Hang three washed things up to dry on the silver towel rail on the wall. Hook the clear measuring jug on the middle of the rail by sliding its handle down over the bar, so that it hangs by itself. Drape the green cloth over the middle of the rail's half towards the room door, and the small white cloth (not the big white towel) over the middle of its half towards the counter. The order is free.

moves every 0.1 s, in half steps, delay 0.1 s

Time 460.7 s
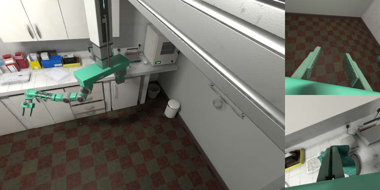C546 R406749741485555582598500519003e444793644 L230845467499561421400500501063e325816520

hold
hold
hold
hold
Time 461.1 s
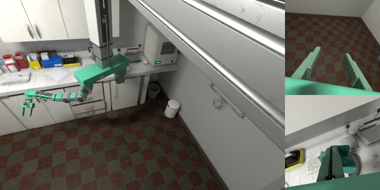C546 R406749741485555582598500519003e444793644 L230845467499561421400500501063e325816520

hold
hold
hold
hold
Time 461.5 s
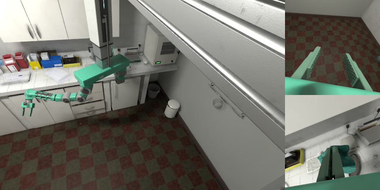C546 R406749741485555582598500519003e444793644 L230845467499561421400500501063e325816520

hold
hold
hold
hold
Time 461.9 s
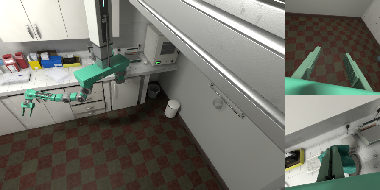C546 R406749741485555582598500519003e444793644 L230845467499561421400500501063e325816520

hold
hold
hold
hold
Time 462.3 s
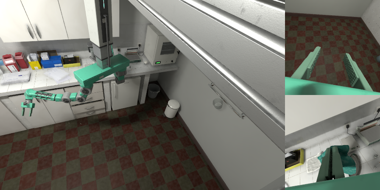C546 R406749741485555582598500519003e444793644 L230845467499561421400500501063e325816520

hold
hold
hold
hold
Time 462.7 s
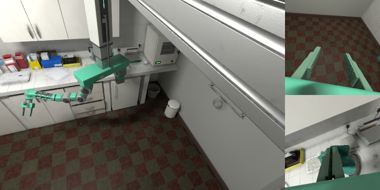C546 R406749741485555582598500519003e444793644 L230845467499561421400500501063e325816520

hold
hold
hold
hold
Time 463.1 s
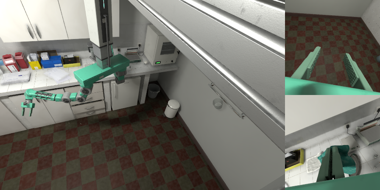C546 R406749741485555582598500519003e444793644 L230845467499561421400500501063e325816520

hold
hold
B500499499
B501496494
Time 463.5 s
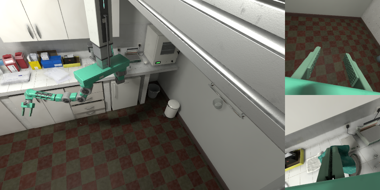C546 R406749741485555582598500519003e444793644 L230845467499561421400500501063e325816520

B503491486
B506486477
B508481468
B509476461
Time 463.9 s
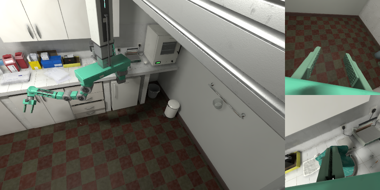C546 R417749746489555583599500513003e448793647 L227845481495562421400500506063e324816528

R502500501500502500500 B510471453
L503502503 B512468447
B513464440
B514460435
